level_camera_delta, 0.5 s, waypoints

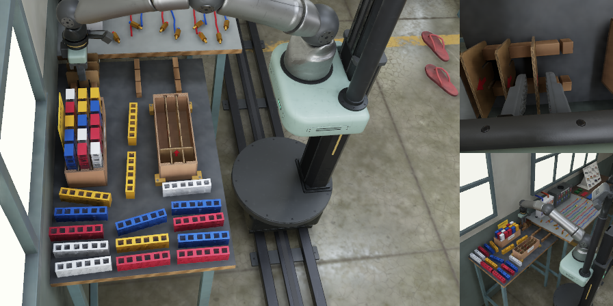R -321 1209 1112, 0 100 0, 15 0 -99, 23. Base. Camera 2093, 8 81 57, 100 -9 0

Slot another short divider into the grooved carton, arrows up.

R500500500500498500477 B500499500
